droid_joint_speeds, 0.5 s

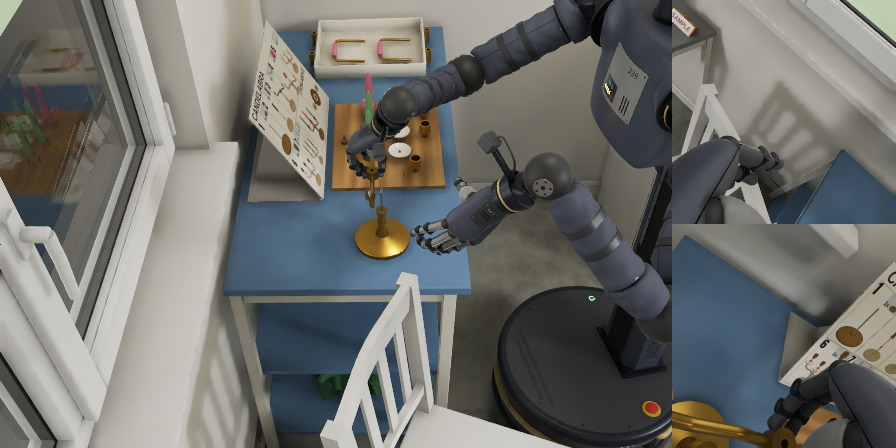R joints 55 12 -48 82 18 -113 64, 600 -119 196, -23 -4 -97, 84 -52 -18, 19, tips 14 29 124, 24 62 125, 6 64 125, -10 42 56, -22 42 51. L joints 44 47 -14 118 63 -89 102, 552 219 394, 25 -80 -55, -75 -52 42, 96, tips 15 12 123, 21 -106 124, 4 -106 125, -13 -107 122, -28 -104 102. Torso joints 769. Base. Camera 843 1122 1332, -9 -69 -72, -98 18 -6

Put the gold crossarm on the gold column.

[0.08, -0.03, -0.18, 0.02, 0.14, -0.03, 0.20, 0.96, 0.000, 0.000, 0.000, 0.000, 0.000, 0.000, 0.000, 0.000, 0.000, 0.000, 0.000, 0.000, 0.000, 0.000, 0.000, 0.00, 0.00, 0.00, 0.00, 0.00, 0.00, 0.00, 0.00, 0.000, 0.000, 0.000, 0.000, 0.000, 0.000, 0.000, 0.000, 0.000, 0.000, 0.000, 0.000, 0.000, 0.000, 0.000, 0.000, 0.000, 0.000, 0.000]
